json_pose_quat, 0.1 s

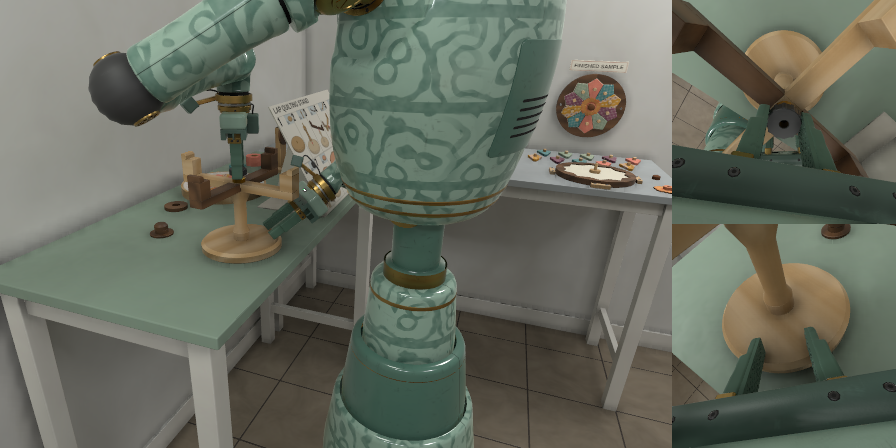R 297 111 35, 41 72 -56, 87 -49 0, 44. L 331 168 170, 0 0 -100, 71 -70 0, 32. Base. Camera -398 754 434, 58 -72 -38, -77 -63 2
{"right": {"position": [0.297, 0.111, 0.035], "rotation": [0.234, -0.765, -0.445, -0.404], "gripper": 0.044}, "left": {"position": [0.331, 0.168, 0.170], "rotation": [0.001, 0.922, 0.388, 0.001], "gripper": 0.032}, "base": [0.000, 0.000, 0.000]}

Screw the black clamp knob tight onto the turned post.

{"right": {"position": [0.297, 0.109, 0.031], "rotation": [0.231, -0.767, -0.446, -0.400]}, "left": {"rotation": [0.002, 0.986, 0.166, -0.003], "gripper": 0.000}}
